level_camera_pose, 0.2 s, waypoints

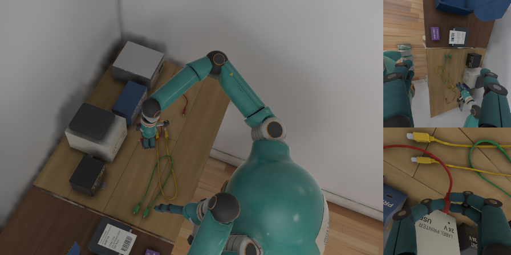R -49 1325 710, -10 99 -3, 31 0 -95, 5, tips 0 -12 128, 12 11 129, -12 10 131. L 81 1035 304, -36 92 13, -87 -38 31, 126, tips 0 75 145, 12 -74 147, -12 -74 147. Base. Camera 2221, 9 86 51, 99 -11 0
R488831428490599497531500405005t500500500i500500500m500500500 L520759326464592513413462531126t500500500i500500500m500500500 B500500500

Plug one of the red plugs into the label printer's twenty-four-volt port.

R482832416489599498510499401000t500510495i500493497m500490495
